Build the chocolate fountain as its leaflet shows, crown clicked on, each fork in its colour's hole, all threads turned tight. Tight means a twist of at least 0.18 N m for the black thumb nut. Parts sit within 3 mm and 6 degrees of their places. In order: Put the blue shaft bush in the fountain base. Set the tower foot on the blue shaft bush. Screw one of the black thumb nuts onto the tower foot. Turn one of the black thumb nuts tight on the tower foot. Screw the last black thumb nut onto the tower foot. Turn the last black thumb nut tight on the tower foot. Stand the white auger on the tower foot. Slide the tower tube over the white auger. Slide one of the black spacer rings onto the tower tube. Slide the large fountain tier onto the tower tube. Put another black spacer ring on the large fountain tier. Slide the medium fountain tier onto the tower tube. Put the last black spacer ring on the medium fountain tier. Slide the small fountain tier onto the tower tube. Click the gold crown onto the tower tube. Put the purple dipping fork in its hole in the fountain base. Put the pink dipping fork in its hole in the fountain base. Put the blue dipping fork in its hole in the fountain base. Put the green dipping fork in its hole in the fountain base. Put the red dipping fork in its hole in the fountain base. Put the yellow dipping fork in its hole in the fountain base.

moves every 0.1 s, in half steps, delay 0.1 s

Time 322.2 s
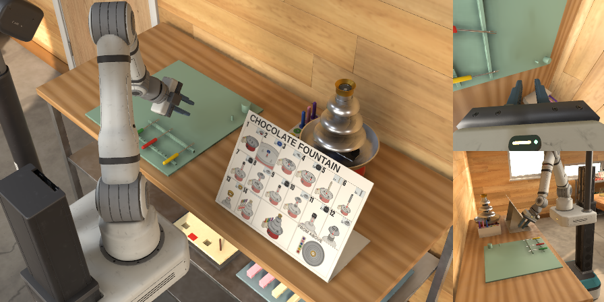C544 R460816628559574534538438569026e427694558

R380536512446410474500
R384550511448410473500
R388560510452416474500
R395562508459426479500
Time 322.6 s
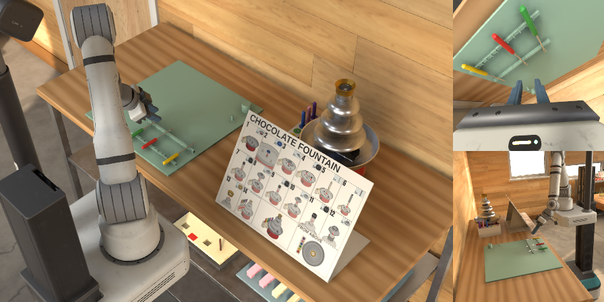C544 R431825630547579540463477590026e415697560

R412558505470444484500
R431548504482462490500
R458534503492478494500
R479520501
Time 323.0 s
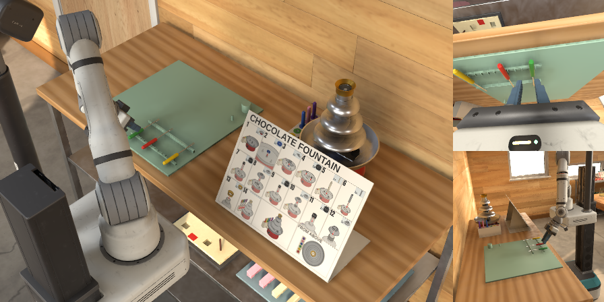C544 R413836631541582541430499572026e404705566

R494508500499498501500
hold
R500500500500500500500
R500500500
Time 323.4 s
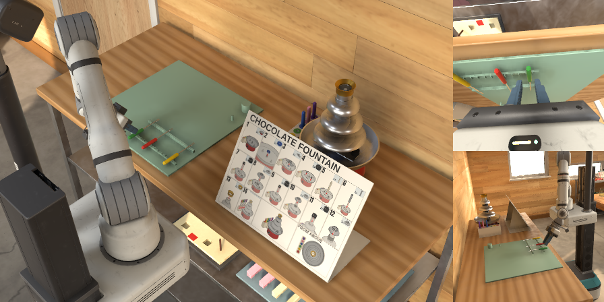C544 R411838631540582541429500570026e403707568

hold
hold
R500504500
R499510501
R496518501
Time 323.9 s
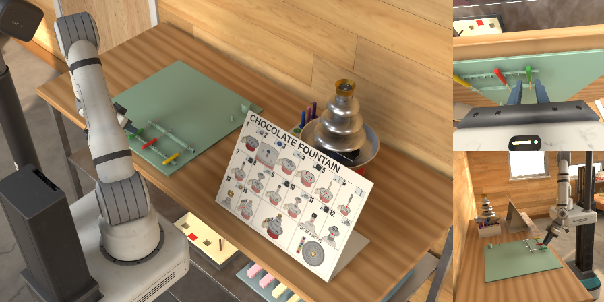C544 R411838631540582541429500570026e402707568

R496522501500502500500
R499522501
R500522500
R500516500
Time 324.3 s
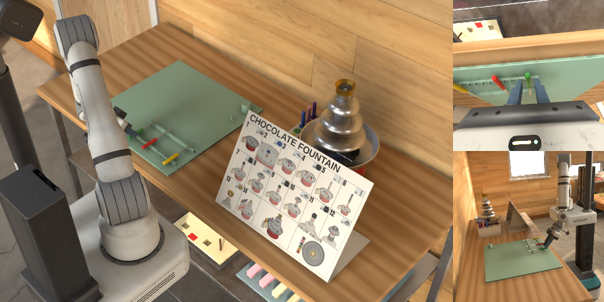C544 R411842631541582540429500571026e401710571

R500510500
hold
hold
R500500500
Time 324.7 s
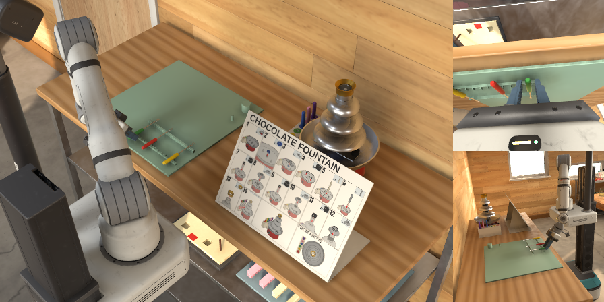C544 R411845631541582540429500571026e400712572

R500500500500500500474
hold
hold
hold
hold
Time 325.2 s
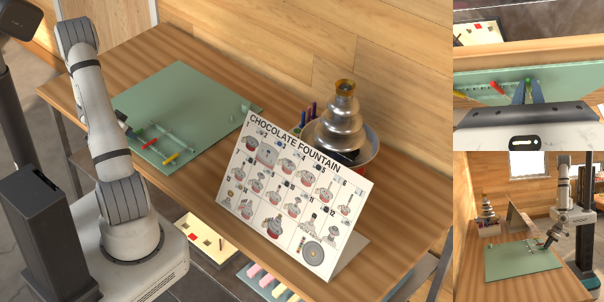C544 R411846631541582540429500571013e400712572

hold
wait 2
R500492500
R501484499
R511470497501504501500
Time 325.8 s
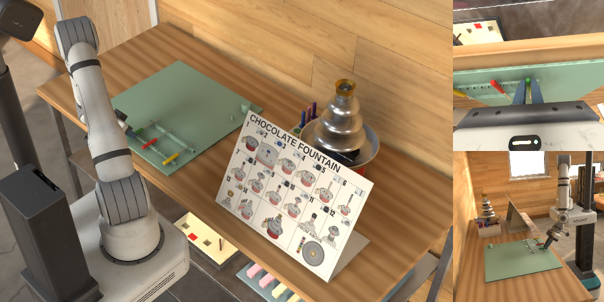C544 R411844631541582541429500571011e401712572

R527456496506510503500
R551446494513528507500
R576444492518546513500
R599446489530566518500
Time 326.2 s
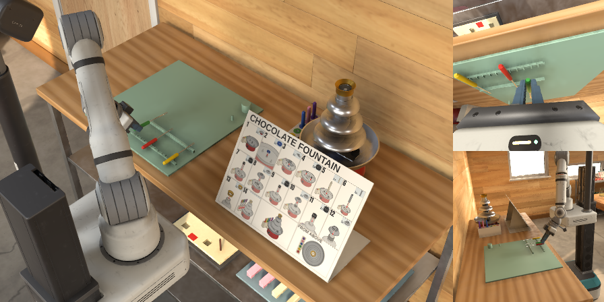C544 R417836630542581540437494578011e405705567

R613450486540582523500
R619454486547588524500
R619456486551592523500
R620458485555594521500
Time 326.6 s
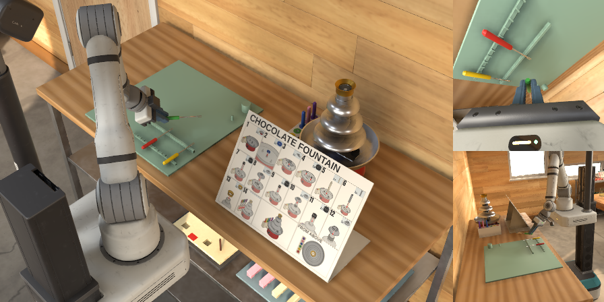C544 R444824628552578535501459591011e418698562

R620458485558592521500
R620458485561592519500
R620458485562592517500
R619460486565590514500
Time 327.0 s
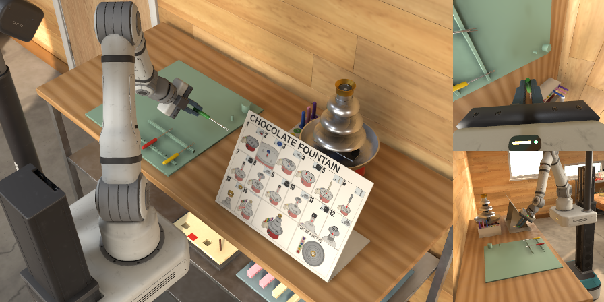C544 R467816625561574529555435552011e430694558

R620460485568588511500
R620460485571586509500
R620460485572584507500
R620462485574582506500
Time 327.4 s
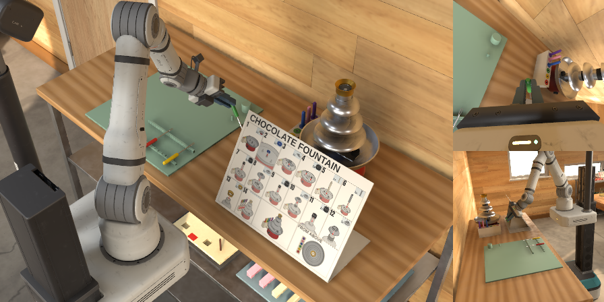C544 R497806621571568519569439461011e441693555

R622464483575580502500
R622470483571576500500
R619476483565568497500
R610486483550552496500
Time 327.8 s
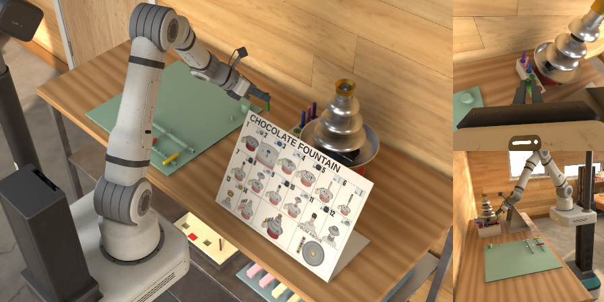C544 R523799618578561510529478407011e451694554

R596496486534536494500
R569506490518522496500
R542512494508512497500
R518510499
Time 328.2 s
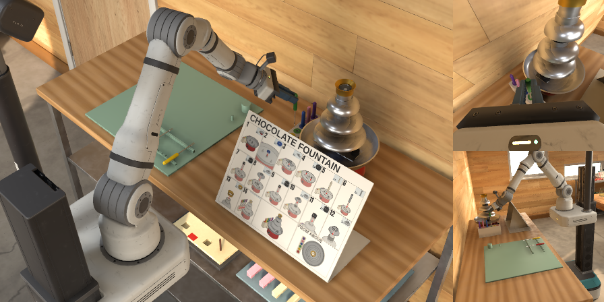C544 R542799616582558503504499400011e461699556

R504506499
R499504499
hold
hold
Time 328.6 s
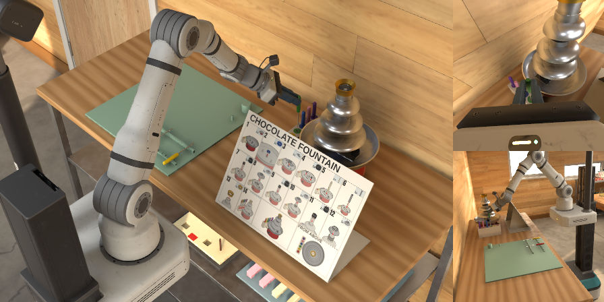C544 R543801615582557503503500400011e463701557

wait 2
R500500500
R500504500
R500506500
R500508500
R500508500
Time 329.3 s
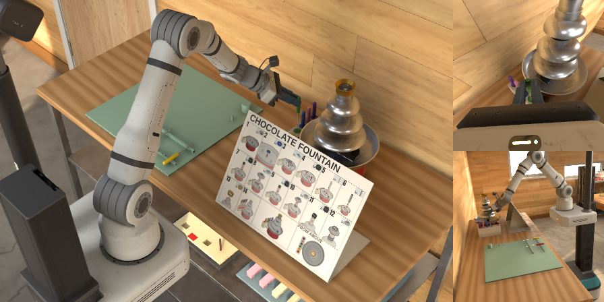C544 R543802615582557503503500400011e463701558

R500508500
R499508499
R499508499
hold
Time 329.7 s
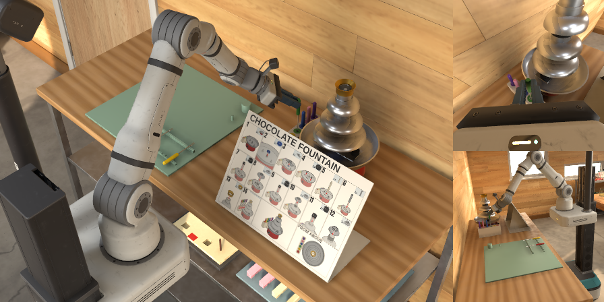C544 R543804615582557503503500400011e463702559

R500502500
hold
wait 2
R500508500
R500518500
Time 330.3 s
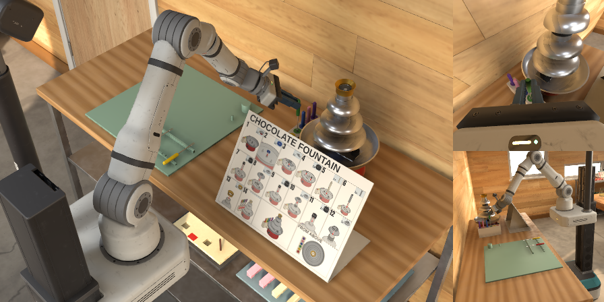C544 R543804615582557503503500400011e464702559

R500532500
R500544500
R500550500
R500548500
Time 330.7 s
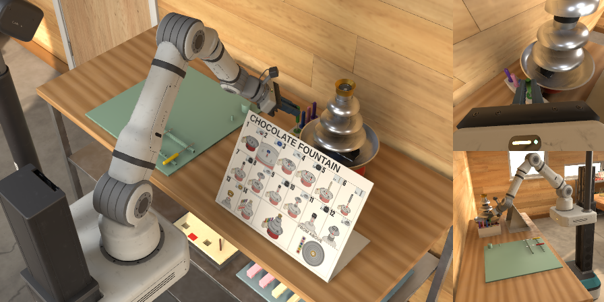C544 R543812615582557503503500400011e465706562

R500538500
R500526500
R500516500
R500508500
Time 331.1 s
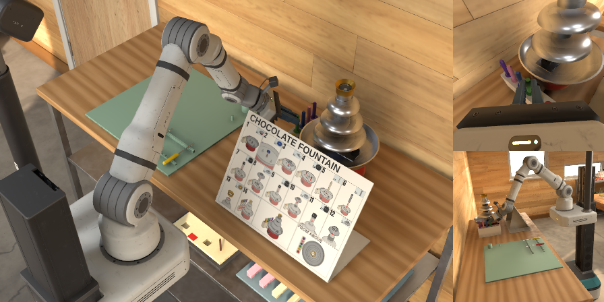C544 R543820615582557503503500400011e468711566

hold
hold
R499504499500500500510
R499504499500500500508
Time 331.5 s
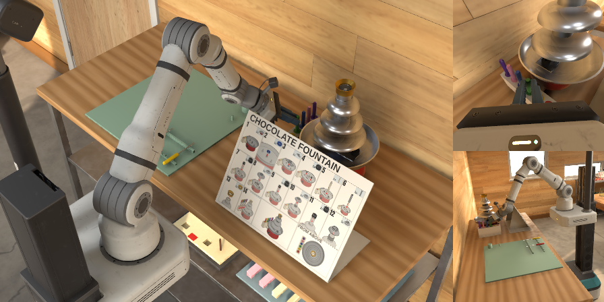C544 R544820616582557503503500400011e468712566

hold
hold
hold
R500498500
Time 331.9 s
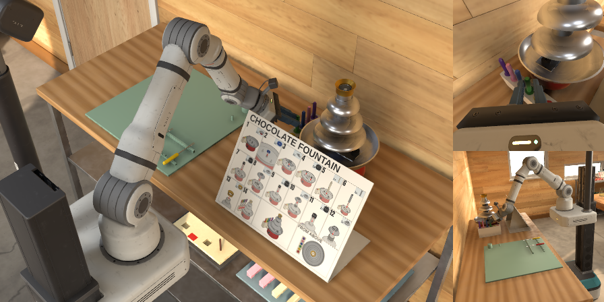C544 R543821615582557503503500400019e468712567

hold
hold
hold
hold
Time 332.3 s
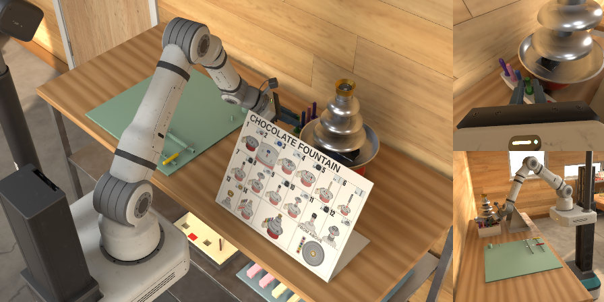C544 R543821615582557503503500400019e468712567

hold
hold
R496492499
R487484499499498501500
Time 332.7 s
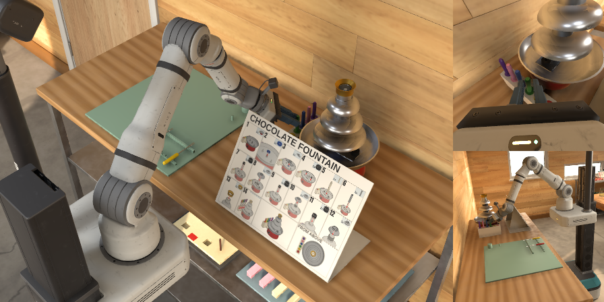C544 R543821615582557503503500400019e468712567

R466478500487488501500
R445476501475476503500
R419482504456460504500
R400492504441444505507
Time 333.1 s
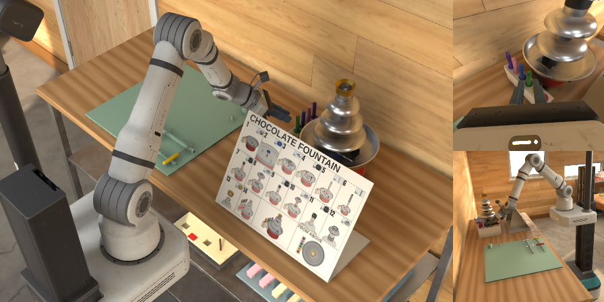C544 R534816615581559505517486402019e463707564

R387502505431432504500
R383510507426424500500
R381518505426418497500
R380520504426416497500
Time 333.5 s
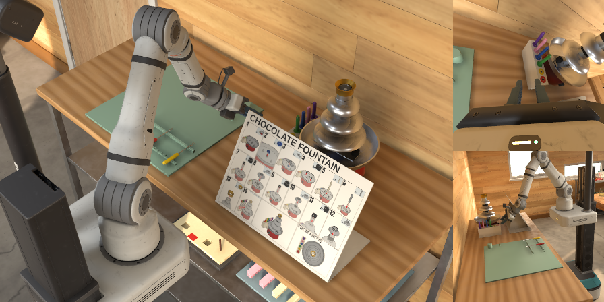C544 R509817616575565515560444443026e451700562

R378520505429416494500
R380522507431414493500
R380524507432412488500
R380522507435410486500
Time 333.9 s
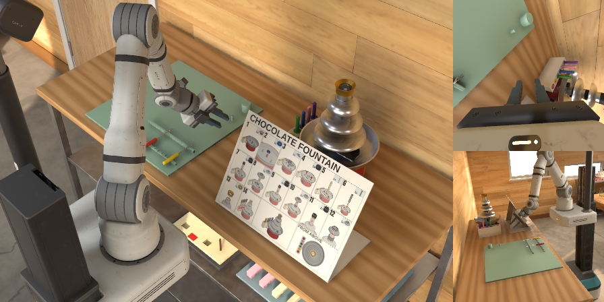C544 R486821617567570523570429513026e440697561

R378522505439408484500
R378524505441406483500
R380526507442406479500
R381528505446404477500
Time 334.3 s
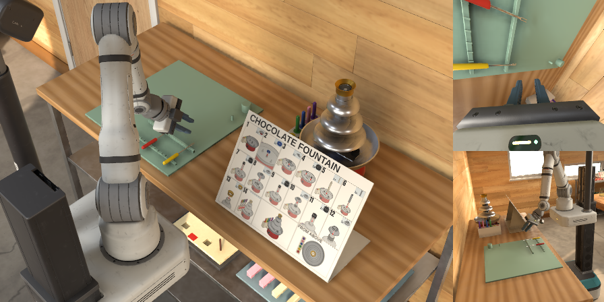C544 R457827618556576533518450585026e427696561

R381530505449404477500
R388532504453408476500
R405534504462422479500
R426532503472440483500
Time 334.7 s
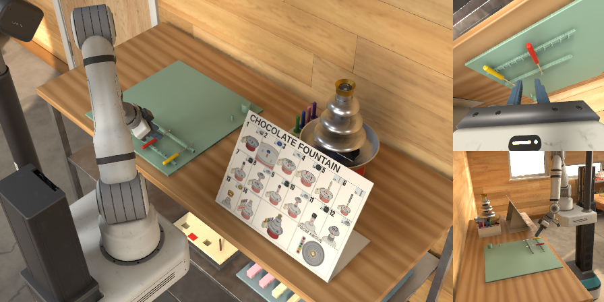C544 R432833618544580540449486585026e415698563

R455522503483462489500
R479516501492482494500
R493508501496494499500
hold
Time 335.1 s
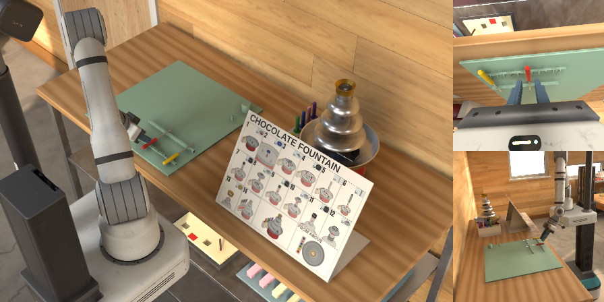C544 R423838619541582541429500570026e408702565

hold
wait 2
R500504500
R500510500
R501518501
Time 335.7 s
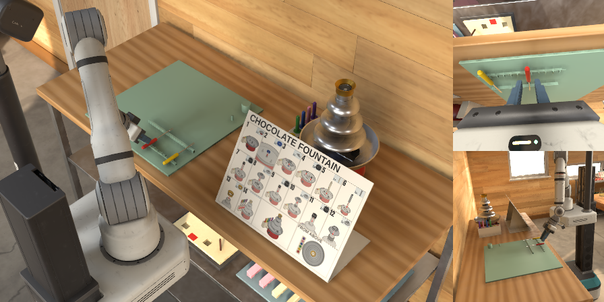C544 R423838619540582541429500570026e408702565

R503524500
R501524499
R500522500
R499514501
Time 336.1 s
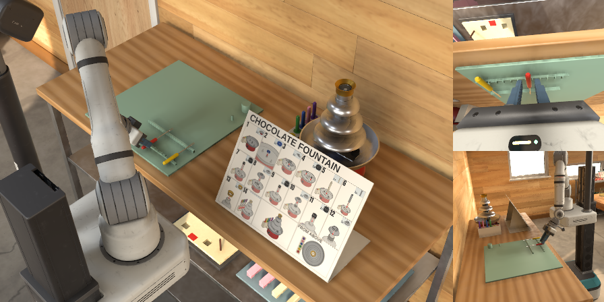C544 R424843619541582540429500571026e408706569

R500510500
hold
hold
hold
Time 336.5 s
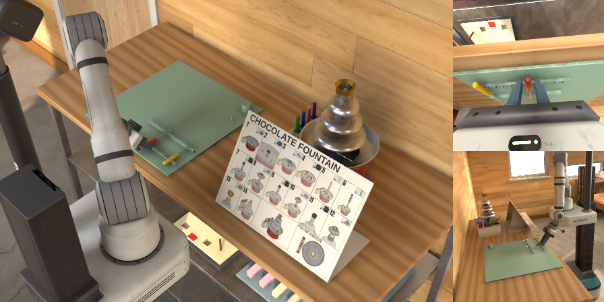C544 R423846619541582541429500570026e407708571

R500500500501500501474
hold
hold
hold
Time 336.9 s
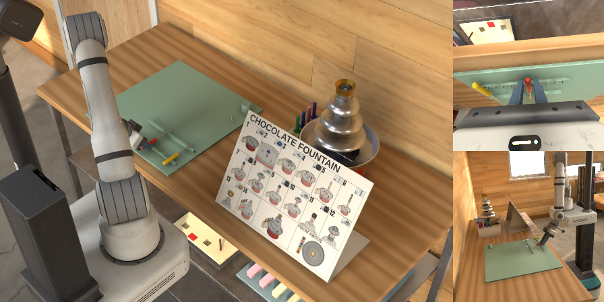C544 R423846619540582541429499571016e407708571

hold
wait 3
R500492500
R501482499
R513466499499498501500
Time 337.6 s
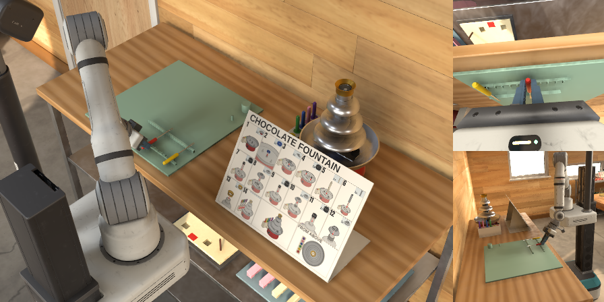C544 R423845619540582541429499570011e407707570

R528454497497494506500
R551444497494488514500
R574442495493480521500
R586446493490470524500
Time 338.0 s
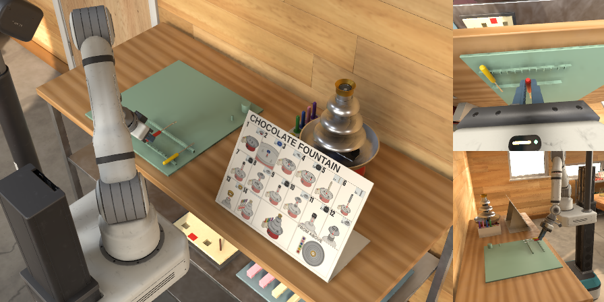C544 R429836619534585541426497567011e416699563

R589452493490464524500
R589458493487460518500
R589462490484458513500
R589464490482454510500
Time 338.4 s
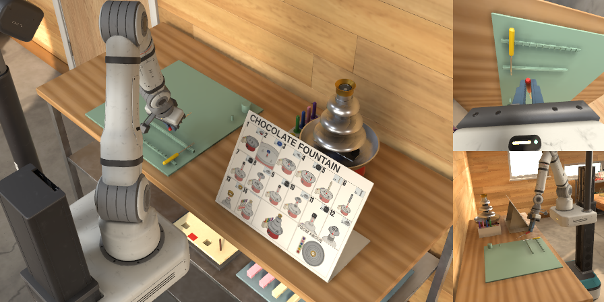C544 R448825617508592539412488546011e437689551

R600462485475446503500
R613458481466436494500
R622456478455430486500
R626458476445430479500
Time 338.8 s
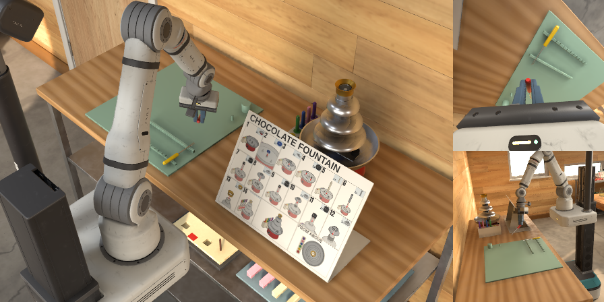C544 R470816615492597521401490509011e450689546

R632458476434434473500
R634456476425440464500
R636456478418450460500
R633458478417462459500
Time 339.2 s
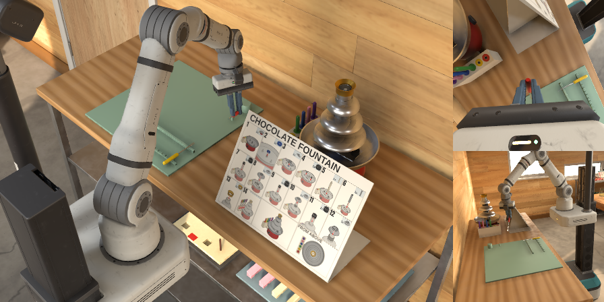C544 R496807610507598480406499466011e458698556

R623468482428480462500
R608482486446492469500
R576500492468500479500
R547512496487502487500
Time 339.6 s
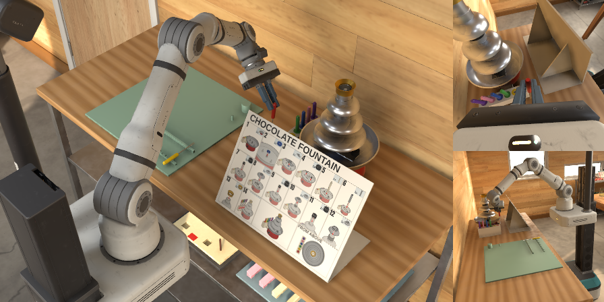C544 R527798605541564435416498446011e466716571

R520514500497502494500
R504510501
hold
R499504501
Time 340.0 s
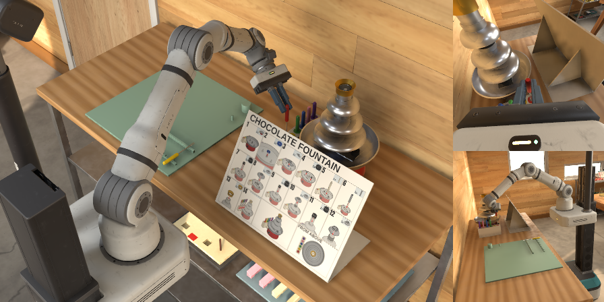C544 R534800604543557430415500448011e470722574

hold
hold
hold
hold
R499504501
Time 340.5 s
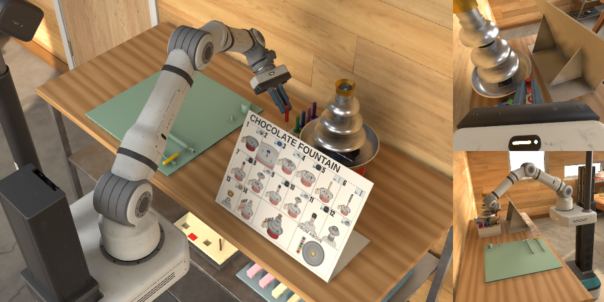C544 R534801604543558431415500447011e470722574

R499506501
R499508499500498500500
R499508499
R500508500
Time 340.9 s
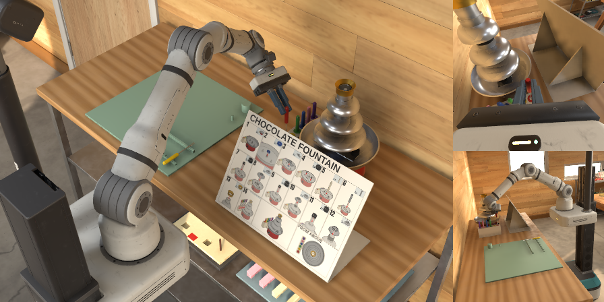C544 R534803604544558431415500447011e470722574

R500508500
R501508499
hold
hold
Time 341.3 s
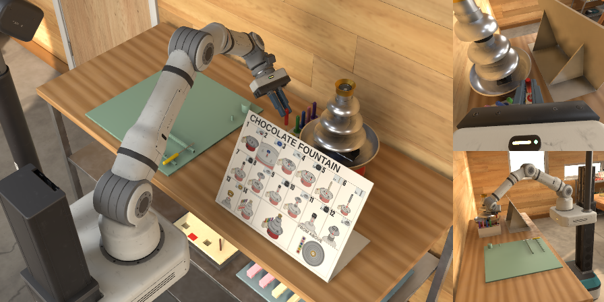C544 R534804604544558431415500447011e470723574

hold
R500508500
R500518500
R499534501
R497546500
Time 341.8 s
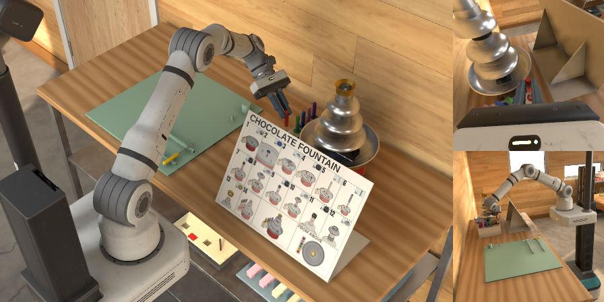C544 R534806604544558431415500447011e470724575

R499550499
R500548500
R500538500
R500526500
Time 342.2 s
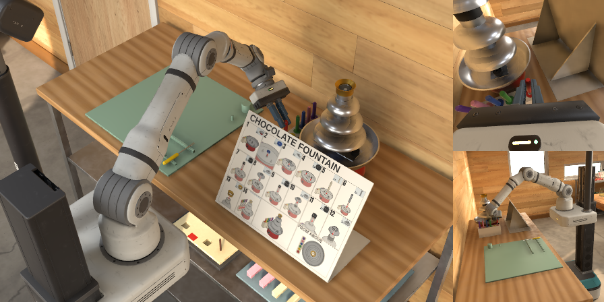C544 R534817604544557431415500447011e471730578

R500516500
R500508500
hold
hold
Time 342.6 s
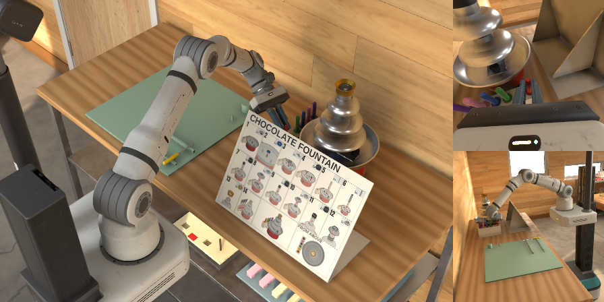C544 R533820604544557431415500447011e472732579

R500500500500500500500
hold
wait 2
R500500500500500500510
R500500500500500500508
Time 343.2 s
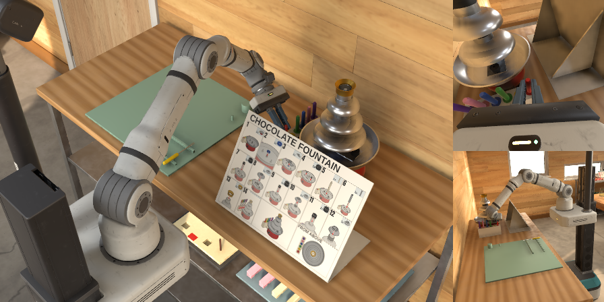C544 R533820604544557431415500447011e472732579

hold
hold
hold
hold
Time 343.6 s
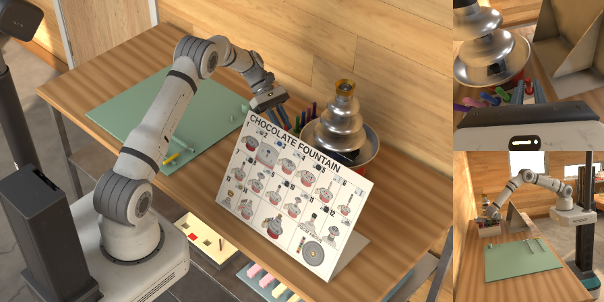C544 R534820605544557431415500447019e472732579

hold
hold
hold
hold
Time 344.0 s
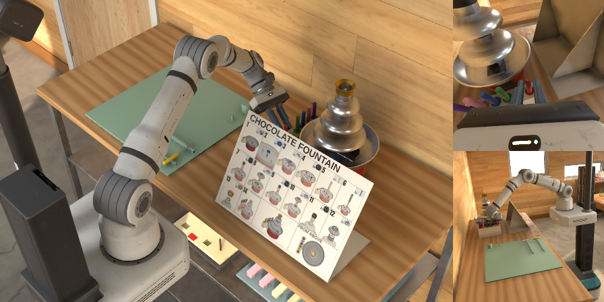C544 R534820604544557431415500447019e472732579

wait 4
R497494503501500501500
R490490507503502503500
R470484513516504507500
R448482515530506513500
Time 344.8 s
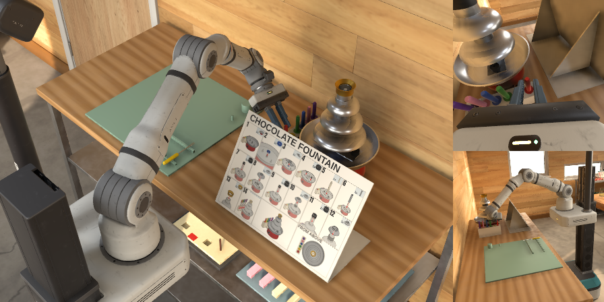C544 R532819606542559431415500448019e471732579

R417488512551514520500
R391502510571526526507
R376512505579540526500
R370518502579552526500
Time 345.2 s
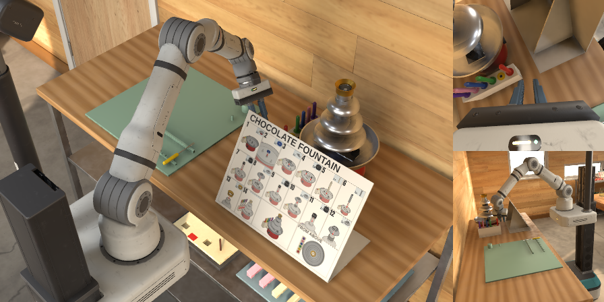C544 R512818608523588459408506462021e465713569

R370522502575562524500
R373522497568568520500
R377524493559572514500
R380526490551572509500
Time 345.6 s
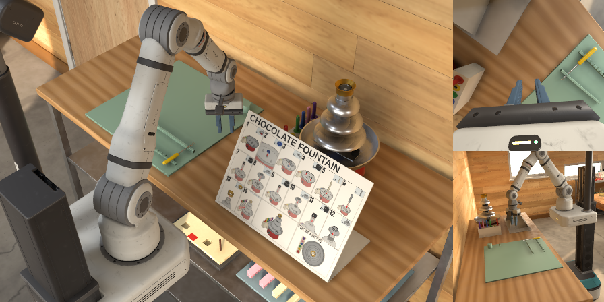C544 R484823608500600506401500510026e457695552

R385528487542566500500
R390530483535560493500
R393534480530552485500
R397534481524542476500
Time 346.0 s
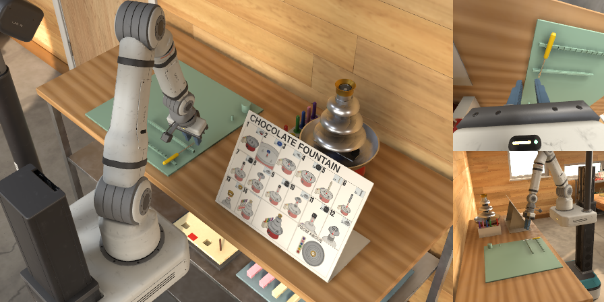C544 R460830604513593533416492554026e445689549

R415532483518530473500
R438532486514518475500
R463524491510510484500
R482514496506504492500
